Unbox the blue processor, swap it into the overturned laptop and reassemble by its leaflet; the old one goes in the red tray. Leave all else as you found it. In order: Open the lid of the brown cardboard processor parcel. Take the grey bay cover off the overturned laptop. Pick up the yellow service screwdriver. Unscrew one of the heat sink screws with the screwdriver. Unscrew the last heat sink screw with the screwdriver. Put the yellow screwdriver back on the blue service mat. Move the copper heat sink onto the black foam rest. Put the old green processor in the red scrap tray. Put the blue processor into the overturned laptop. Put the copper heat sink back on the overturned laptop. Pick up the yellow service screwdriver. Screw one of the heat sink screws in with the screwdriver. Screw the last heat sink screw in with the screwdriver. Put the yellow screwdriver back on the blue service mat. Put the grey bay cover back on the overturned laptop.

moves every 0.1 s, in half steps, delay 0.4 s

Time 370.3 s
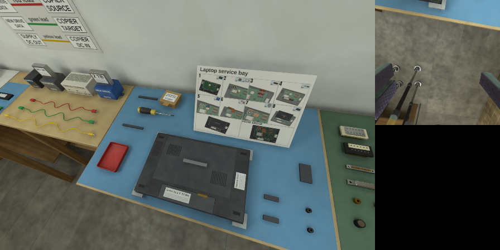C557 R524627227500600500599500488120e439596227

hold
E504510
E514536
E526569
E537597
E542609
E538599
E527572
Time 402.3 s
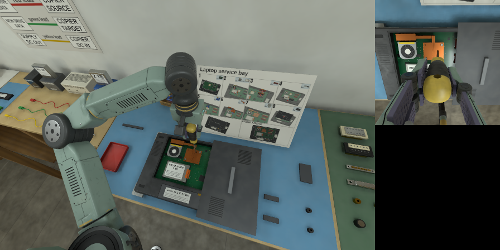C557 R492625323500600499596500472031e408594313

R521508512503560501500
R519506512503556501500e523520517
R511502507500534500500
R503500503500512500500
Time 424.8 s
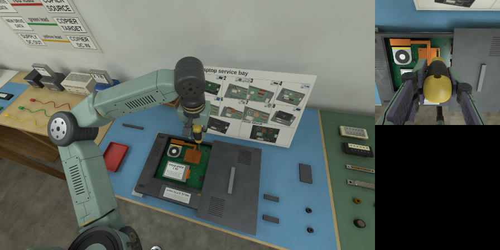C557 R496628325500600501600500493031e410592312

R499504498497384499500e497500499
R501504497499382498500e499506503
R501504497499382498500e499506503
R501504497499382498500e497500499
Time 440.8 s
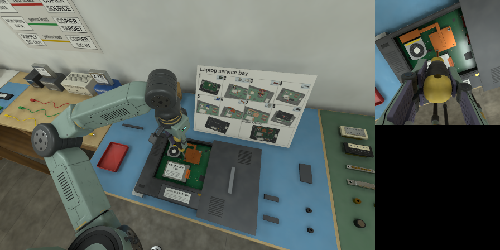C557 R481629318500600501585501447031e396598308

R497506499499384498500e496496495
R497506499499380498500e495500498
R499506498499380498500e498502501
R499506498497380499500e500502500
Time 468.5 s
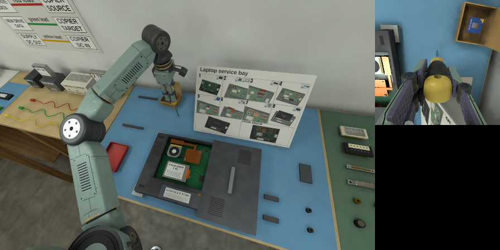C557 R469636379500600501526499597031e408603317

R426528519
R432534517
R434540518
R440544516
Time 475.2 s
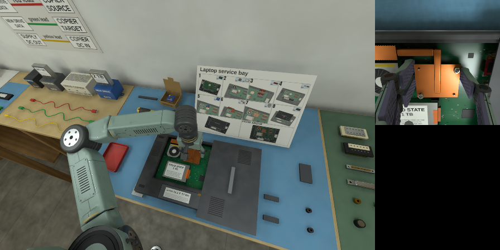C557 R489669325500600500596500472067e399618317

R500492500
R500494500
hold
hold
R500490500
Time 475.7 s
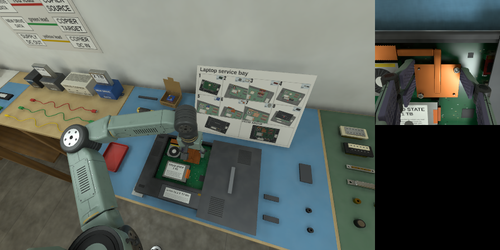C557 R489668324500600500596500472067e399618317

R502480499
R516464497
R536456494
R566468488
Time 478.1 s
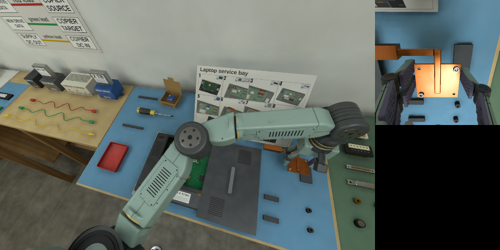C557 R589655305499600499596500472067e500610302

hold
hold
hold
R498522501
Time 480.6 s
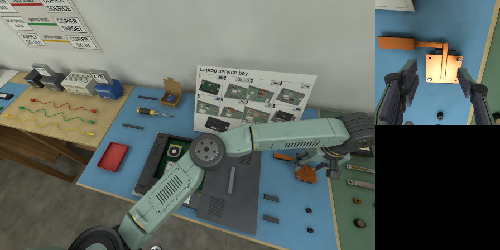C557 R590661304500600501598500482052e501612303

R392494518501456504500
R394494518501456504500e404474529
R392494518501456504500e402470521
R394496518501458504500
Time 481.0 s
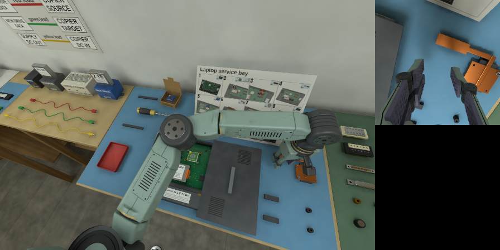C557 R567660308498600503599501514041e479608316

R392496518501456504500
R390496519501454504500
R392494518501456504500e406508509
R392494518501456504500e405516505
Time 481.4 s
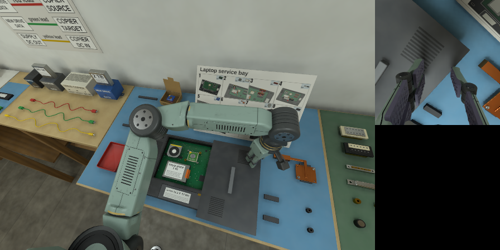C557 R544659312496600504590502544041e457602321

R395496519501456504500
R392496518502456506500
R392494518501456504500
R396494519501456504500
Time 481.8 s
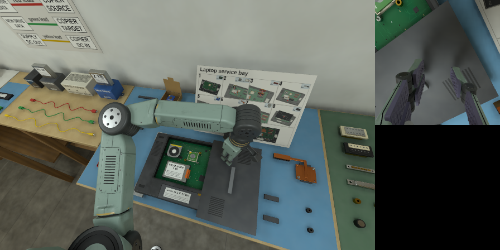C557 R521658316493600504571502571041e436602323

R400496517501460504500
R424496512501468504500
R446498510501478502500
R472498505501488502500
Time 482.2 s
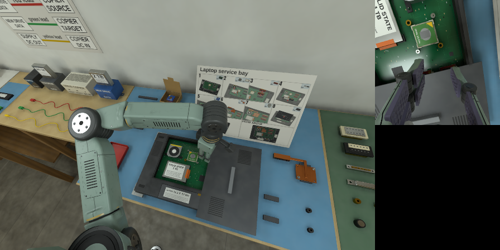C557 R498657320490599503544501590041e414599318

hold
hold
hold
R503520501
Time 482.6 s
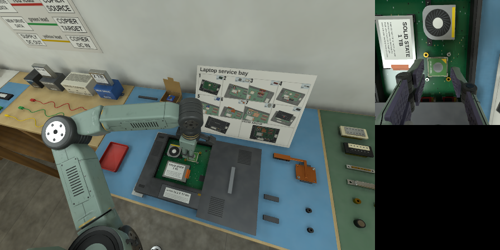C557 R486656322489599502528501596041e403598312

R503540501
R502546499
R500540500
R500530500499500498500
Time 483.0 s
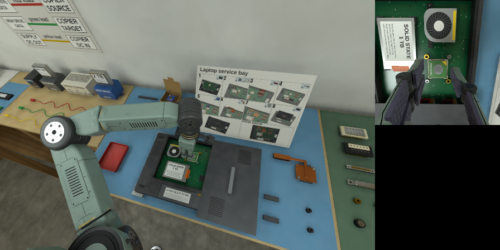C557 R486657322488599502528501596041e404598313

R500520500
R500510500
hold
hold
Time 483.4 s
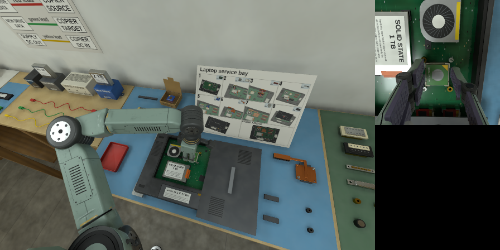C557 R487666322488599502528501596041e404602315

R500500500500500500494
hold
hold
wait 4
R500500500500500500497
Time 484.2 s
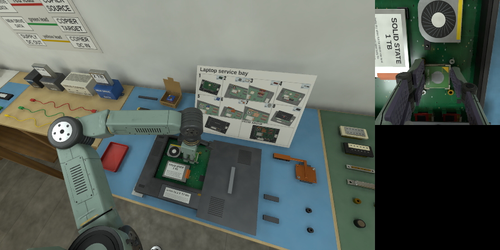C557 R487667322489599502528501596041e403603315

hold
hold
R500498500
R501494502
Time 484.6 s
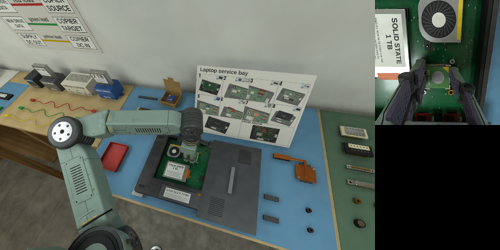C557 R487667322488599502528501596036e403603315

R501484502
R498472501
R484462501
R463458502
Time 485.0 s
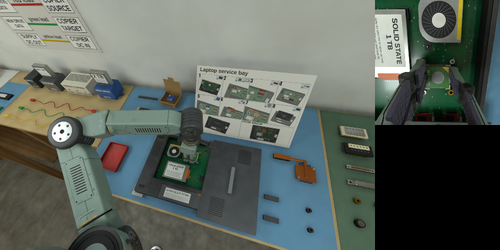C557 R486667322488599502528502596036e403603315

R453474504
R467492503
hold
hold
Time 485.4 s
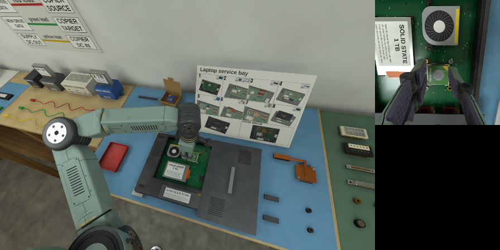C557 R483660322489599502528501596034e400600312

R500500500500500500509
hold
hold
hold
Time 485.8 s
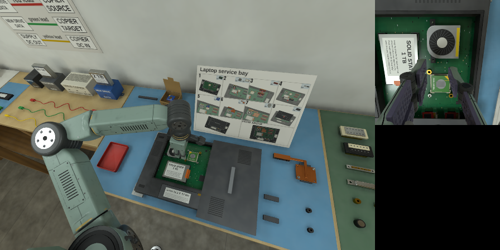C557 R479659323489599502528501596034e396600310

hold
R518504498
R543508496
R546522497
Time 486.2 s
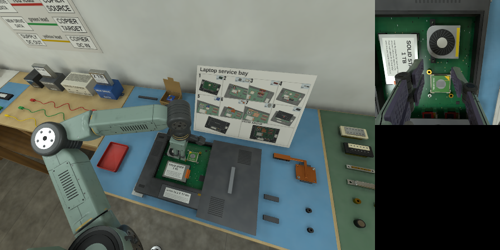C557 R479658323489599502528501596043e396600309

R527538499
R508540499
R502530499
R502516499
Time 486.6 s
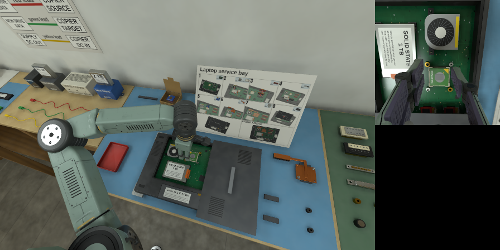C557 R485661322488599502528501596043e402600313

hold
hold
R498500501500500500492
hold
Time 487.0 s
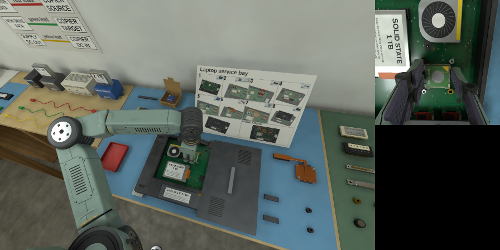C557 R487667322489599502528502596043e404603315

hold
hold
hold
hold
hold
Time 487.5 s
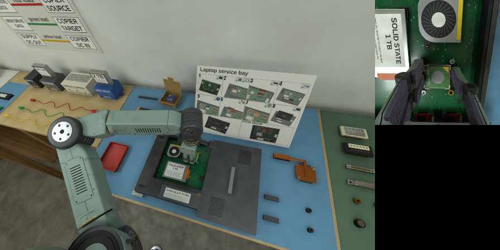C557 R487668322489599502528501596043e403603315

hold
R499498498
R499496498
R499492498
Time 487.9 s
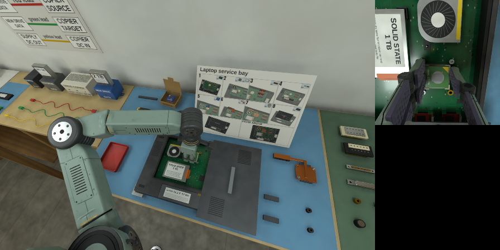C557 R487667322489599502528501596037e403603315

R500486500
R500484500
R500484500
R500488500
hold
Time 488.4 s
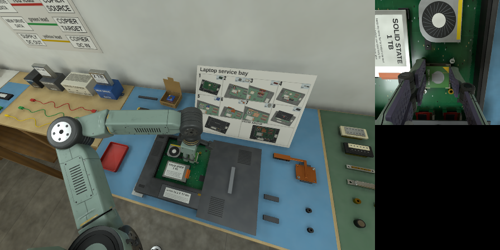C557 R487666322489599502528501596037e403602314

hold
hold
R500492500
R498484501
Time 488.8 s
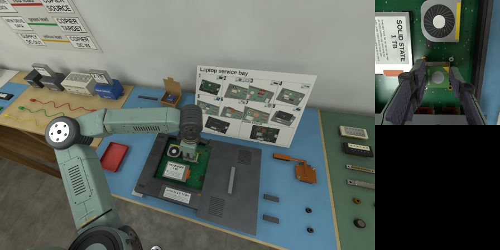C557 R487664322489599502528502596037e403601314

R484470501
R465462502
R432474505
R405494505
R390504506
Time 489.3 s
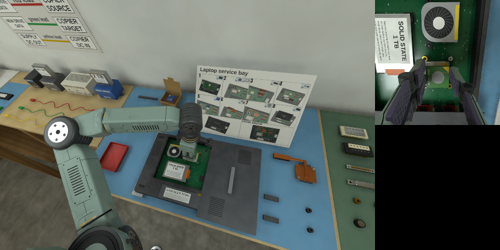C557 R485660322489599502528501596037e402600313

R390506506
R391506508501500502500
R389506509
R390504506
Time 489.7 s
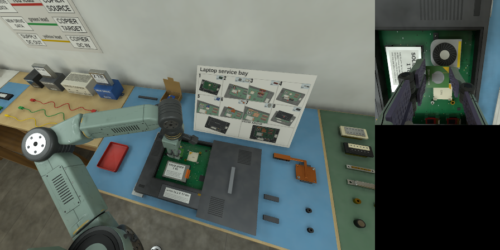C557 R467657323489599502528501596037e385602302

R390504506e442496406
R388504507e449490401
R393504507
R391506508e462522420
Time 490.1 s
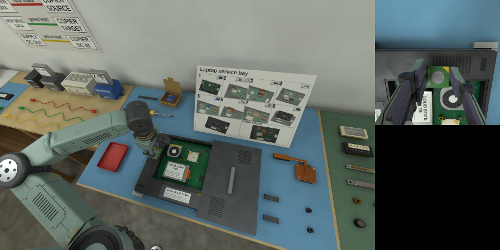C557 R443658325489599502528501596037e368608286

R391506508e476494417
R394504507e484486423
R403502506e485504439
R422504506
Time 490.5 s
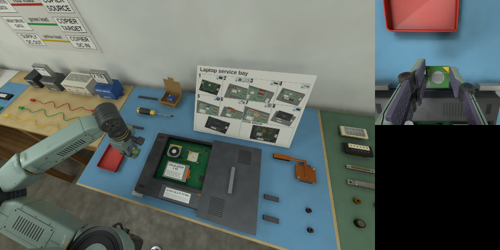C557 R419659327489599502528501596037e358610266

R446504504
R472502503
hold
R500500500
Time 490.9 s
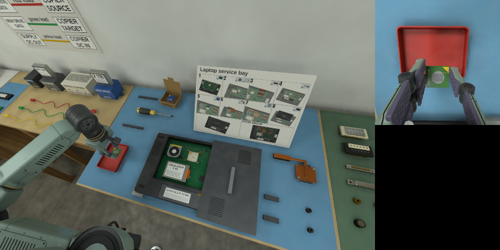C557 R398660328489599502528501596037e355610252

hold
R500502500
R500518500
R502536499
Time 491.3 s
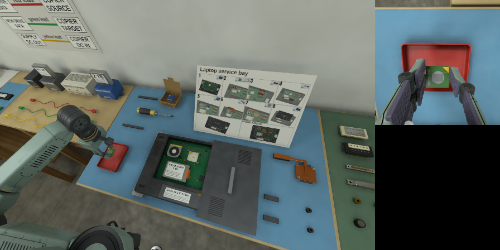C557 R395660328489599502528501596037e354611251

R500542500
R500538500
R500530500
R500522500500500500507
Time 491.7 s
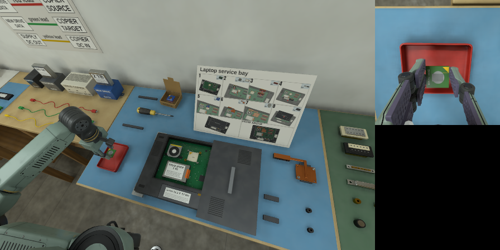C557 R395664328488599502528501596037e354613251

hold
hold
R502500499
hold
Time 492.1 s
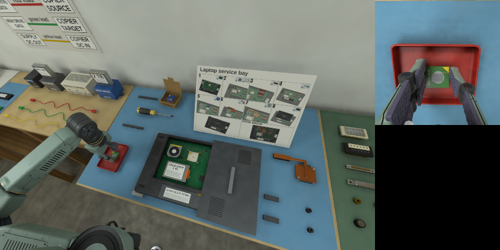C557 R395671328488599502528501596037e353616251

hold
hold
R500494500
R500486500
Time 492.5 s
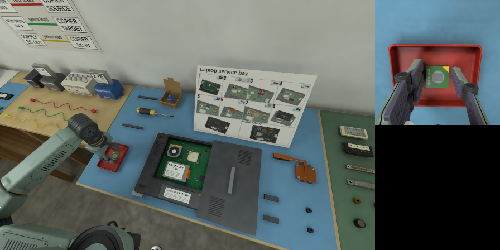C557 R395671328488599502528501596044e353616251

R498474501
R501464502
R508454512
R519454525
R540470550500502500500
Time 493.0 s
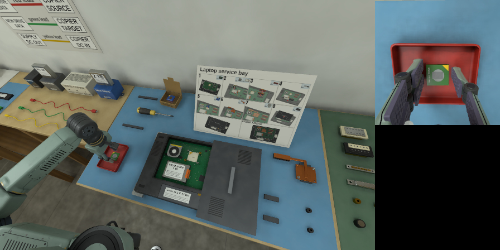C557 R395669328488599502528501596044e353615251

R557486573500504500500
R565494585500506500500
R565496583501506502500
R567496583
